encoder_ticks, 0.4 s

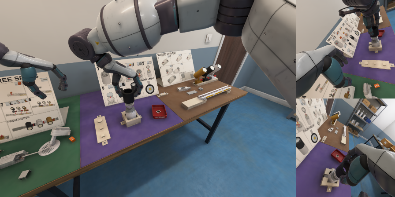R joints 154 11 -114 91 -75 109 -23, 725 0 990, -1 -1 -100, 3 -100 1, 49, tips 21 24 153, 34 93 154, 9 93 154. L joints 150 69 -101 107 101 -62 4, 729 314 1034, -1 0 -100, -81 58 0, 55, tips 22 -20 153, 33 -95 155, 9 -95 155. Torso joints 293. Base. Camera 262 -16 1261, 82 -15 -56, -18 -98 0
3803,2178,753,3081,1197,3287,1787,49,21,24,153,34,93,154,9,93,154,3759,2829,899,3268,3192,1340,2088,55,22,-20,153,33,-95,155,9,-95,155,293,0,0,2048

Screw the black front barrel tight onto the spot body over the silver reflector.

3798,2178,751,3081,1194,3284,1788,34,22,43,149,33,83,153,8,83,152,3759,2829,899,3268,3192,1340,2088,55,22,-20,153,34,-96,154,9,-96,154,293,0,0,2048
